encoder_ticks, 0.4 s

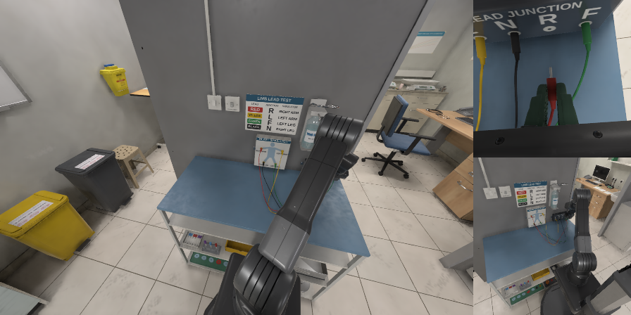R joints 21 60 60 14 39 -33, 714 -283 79, 40 1 -92, 4 -100 0, 10. Torso joints 501. Base. Camera -85 25 737, 76 24 -60, 31 -95 0
2288,2729,2726,2211,2495,1677,10,501,0,0,2048

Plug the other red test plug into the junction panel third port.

2280,2800,2618,2216,2525,1666,0,501,0,0,2048
